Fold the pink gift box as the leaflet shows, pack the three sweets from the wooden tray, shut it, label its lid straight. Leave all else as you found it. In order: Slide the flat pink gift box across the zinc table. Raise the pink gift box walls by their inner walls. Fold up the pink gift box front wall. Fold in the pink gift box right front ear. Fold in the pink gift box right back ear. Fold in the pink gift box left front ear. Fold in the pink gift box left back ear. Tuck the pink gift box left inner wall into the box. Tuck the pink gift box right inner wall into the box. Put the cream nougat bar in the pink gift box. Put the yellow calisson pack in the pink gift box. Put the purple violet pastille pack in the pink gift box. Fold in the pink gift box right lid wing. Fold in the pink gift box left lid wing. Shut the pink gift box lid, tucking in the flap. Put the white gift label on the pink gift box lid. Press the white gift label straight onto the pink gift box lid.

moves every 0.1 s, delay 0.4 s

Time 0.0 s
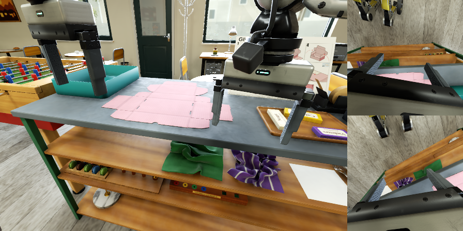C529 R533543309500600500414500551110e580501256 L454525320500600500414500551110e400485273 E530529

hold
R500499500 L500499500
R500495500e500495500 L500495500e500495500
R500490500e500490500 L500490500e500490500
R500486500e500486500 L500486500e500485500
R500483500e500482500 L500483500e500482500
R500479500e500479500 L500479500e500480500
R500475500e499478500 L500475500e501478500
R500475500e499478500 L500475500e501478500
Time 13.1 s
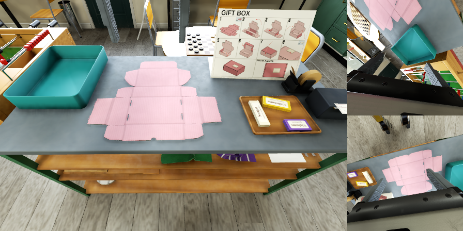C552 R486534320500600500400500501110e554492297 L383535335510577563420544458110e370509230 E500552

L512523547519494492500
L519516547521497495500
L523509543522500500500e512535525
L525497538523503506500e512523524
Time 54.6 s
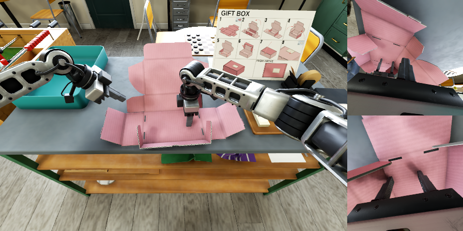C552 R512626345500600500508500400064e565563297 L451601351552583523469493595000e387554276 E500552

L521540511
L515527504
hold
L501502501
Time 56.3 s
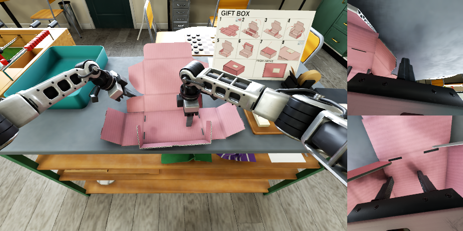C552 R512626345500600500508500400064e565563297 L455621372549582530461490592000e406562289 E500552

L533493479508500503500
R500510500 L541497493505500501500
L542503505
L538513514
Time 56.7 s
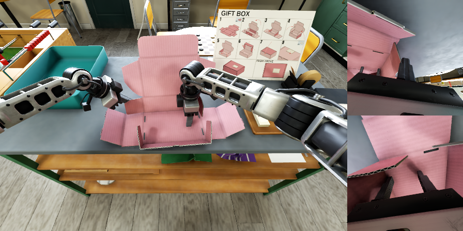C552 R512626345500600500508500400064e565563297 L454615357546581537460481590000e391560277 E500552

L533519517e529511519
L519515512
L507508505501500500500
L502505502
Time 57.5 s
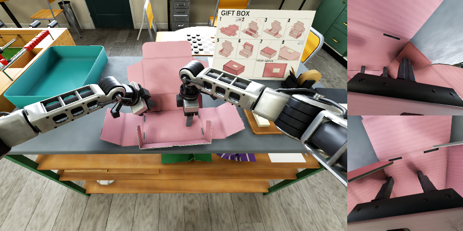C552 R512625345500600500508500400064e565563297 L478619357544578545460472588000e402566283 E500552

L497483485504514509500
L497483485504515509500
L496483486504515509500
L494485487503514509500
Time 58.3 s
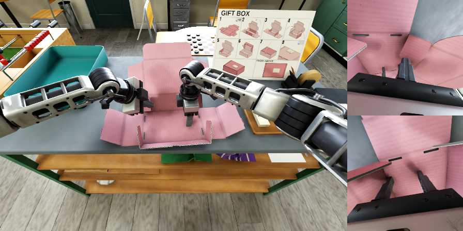C552 R512625345500600500508500400064e565563297 L476608347540583539497459591000e396559283 E500552

L480496489503515508500e485485491
L480496489503515508500
L480496488502516508500
L480496488502516507500
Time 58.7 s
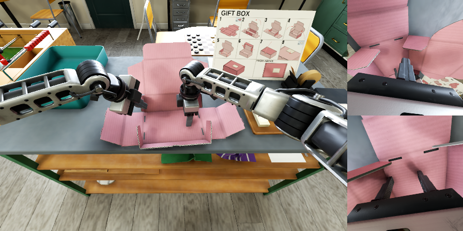C552 R512625345500600500508500400064e565563297 L471603341537586535523455587000e391553281 E500552

L479497489502516507500
L479497490502516507500
L479498491503516507500
L478499493503516507500
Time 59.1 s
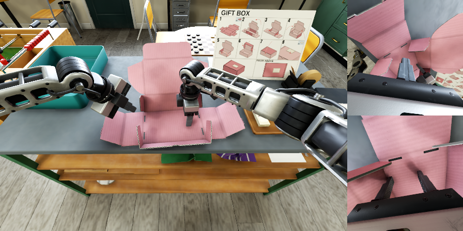C552 R512625345500600500508500400064e565563297 L462600335534589530548456576000e385547277 E500552

L477501495502516507500
L477504497501516506500
L477505498501516506500
L476506499502516506500
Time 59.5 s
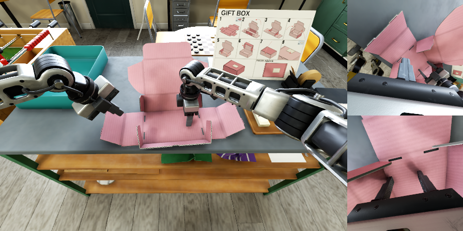C552 R512625345500600500508500400064e565563297 L453599329532591526570459559000e379543271 E500552

L475506499502517506500
L476509499501517505500
L477513499501516503500
L483526500502513497500
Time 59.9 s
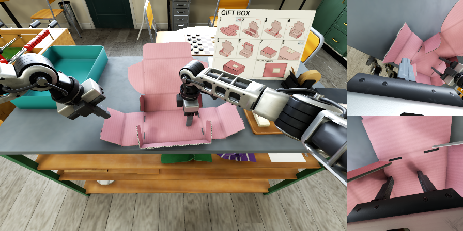C552 R512625345500600500508500400064e565563297 L442600327528593521586465538000e376541266 E500552

L490538501503510490500
L500540501502506486500
L508536502502503484500
L515528503502502483500e505514503
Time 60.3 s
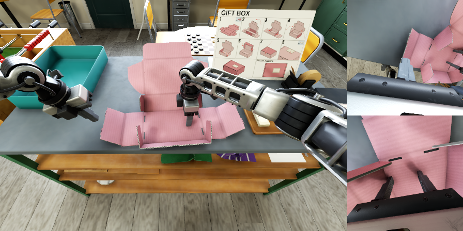C552 R512625345500600500508500400064e565563297 L432603326527595517595471514000e374540261 E500552

L516519503502501484500
L511509502501500490500
hold
L501501501
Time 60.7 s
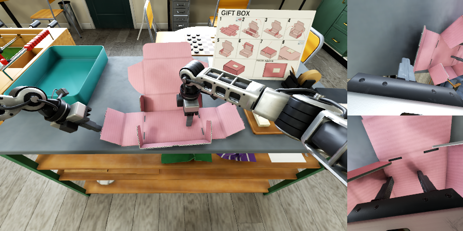C552 R512625345500600500508500400064e565563297 L431620326547587516588452503000e374545259 E500552

L500501501500500500500
L500501501
L504501501
L523501502
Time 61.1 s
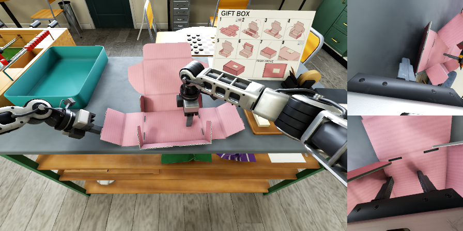C552 R512626345500600500508500400064e565563297 L436625327560578517579439502000e375549260 E500552

L541500502500499500500
L534496502500499502500
L515491501499499504500
L511485502499500505500
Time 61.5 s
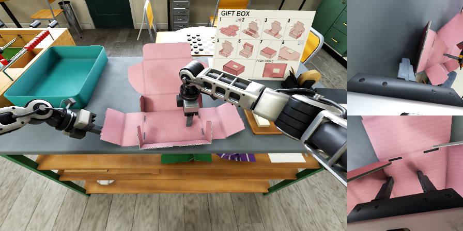C552 R512626345500600500508500400064e565563297 L437625327559579518579439502000e376549260 E500552

L513483502499500507500
L517481502499500508500
L520480503499500508500
L524482503499500508500
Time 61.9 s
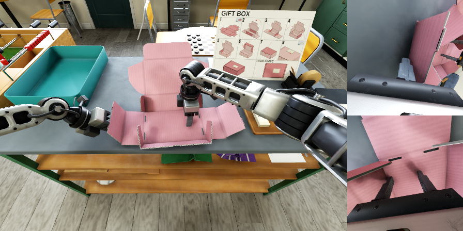C552 R512626345500600500508500400064e565563297 L448622327555581518582443504000e378550264 E500552

L527486503499500508500
L529490503499500509500e520499529
L530494503499499509500e523497531
L528499503499499508500e524500528
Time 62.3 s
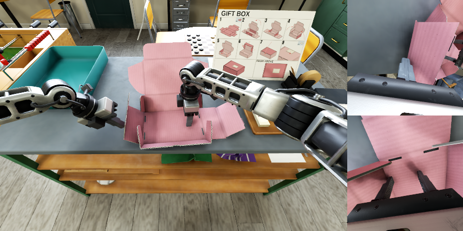C552 R512626345500600500508500400064e565563297 L454612328544588517589455505000e379547269 E500552

L524503503499500507500
L516504502499500505500
L509504502499500503500
L505503501
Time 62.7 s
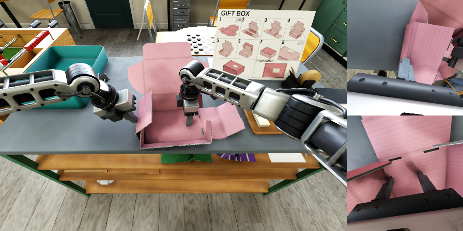C552 R512626345500600500508500400064e565563297 L466607329532593517594467506000e387545280 E500552

L500502501
L488498500500500496500
R500507499500501500506 L474495498500500492500
R501492499 L465497498500501491500
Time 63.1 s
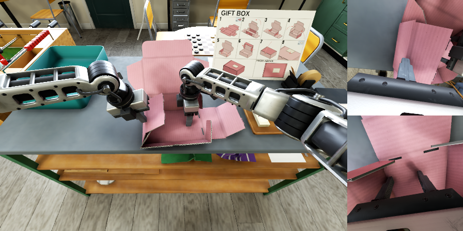C552 R512625345500600500508500400064e565563297 L472608329525595516596473506000e394546288 E500552

R501473497500500500506 L463500498501501491500
R502458496 L464502497501500493500
R504457492500500500512 L468503497501500495500
R509460491 L481503499
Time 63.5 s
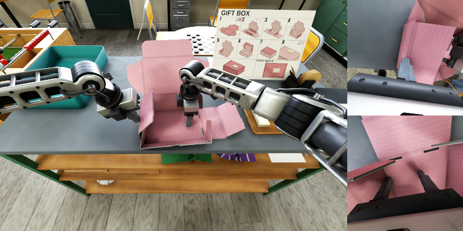C552 R512625345500600500507500400070e565563297 L465606328533593516594466506000e389545282 E500552

R516466491500499500523
R528480493
R535492495
R524499497
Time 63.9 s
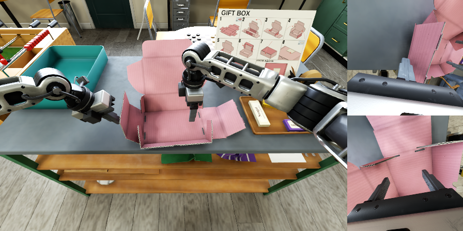C552 R514608342500600500508500400087e570558298 L450607327542589517590457505000e378543268 E500552

R508500499
hold
hold
L500500500
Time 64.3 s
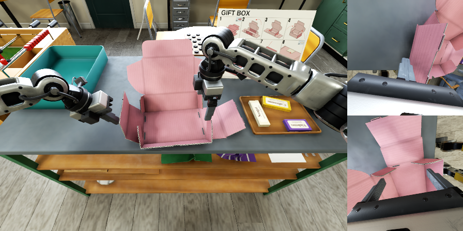C552 R526600339500600501508501400110e581555296 L450607327542589517590457505000e377543267 E500552

hold
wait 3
L499500499
hold
hold
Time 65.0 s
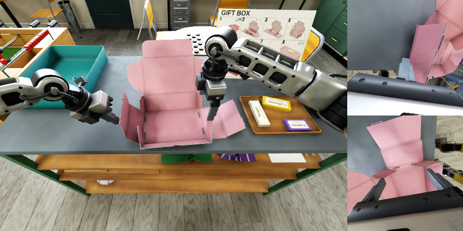C552 R526600339500600500509500400110e583554295 L450607327541589517590457505000e378543267 E500552

hold
R502504509496497500500 L500500500
R503507516493494499500
R502508511495495499500
R501508502
R501505495500500500500
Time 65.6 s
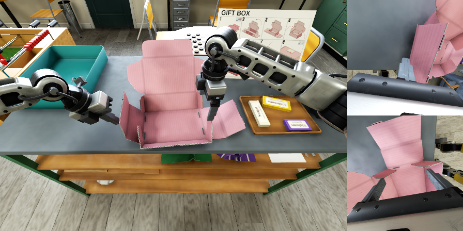C552 R526600339500600500509500400110e583554295 L450607327542589517590457505000e377543267 E500552

R501504491
R501506490502501500500
R501509490506501501500
R501509493
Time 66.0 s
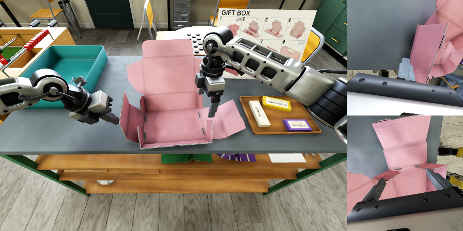C552 R527603343501600494515494401110e579554297 L450607327541589517590457505000e378543267 E500552

R501510497500499500481
R500512499
R500511499500498500478
R501513499
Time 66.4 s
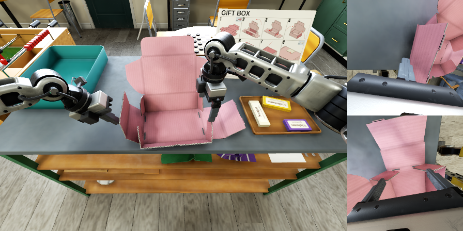C552 R527604340500600499514499401109e583556295 L450607327542589517590457505000e378543267 E500552

R500512500500497500481
R500515499500497500500
R500513500500497500484
R501517499
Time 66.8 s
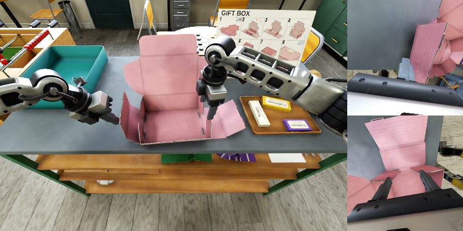C552 R527606339500600499516499401069e583556294 L450607327542589517590457505000e378543267 E500552

R500514500500499500485
R500515500
hold
R500509500
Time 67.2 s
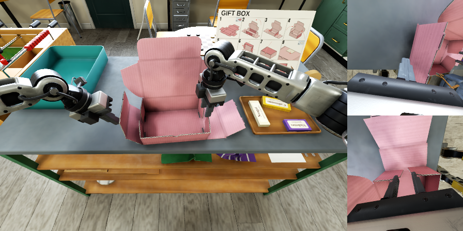C552 R527609339500600500520500402030e583557294 L450607327542589517590457505000e378543267 E500552

R500509500500500500500
hold
hold
L507502502500500498500
